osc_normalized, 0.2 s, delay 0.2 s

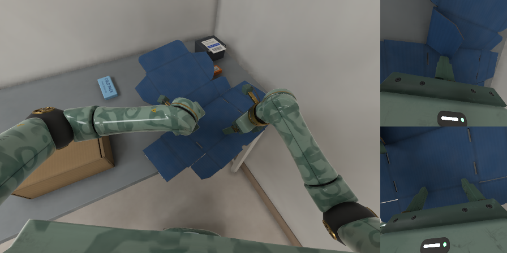R 511 -128 38, 34 32 -89, 71 -71 2, 84. L 506 39 50, 56 -4 -82, 54 -74 40, 0. Base. Camera 145 5 543, 56 5 -83, 9 -100 0

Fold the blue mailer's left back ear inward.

[-0.008, -0.066, 0.007, -0.101, -0.122, 0.278, -0.45, -0.018, -0.060, 0.096, 0.009, 0.263, 0.039, 0.17, 0.000, 0.000, 0.000]
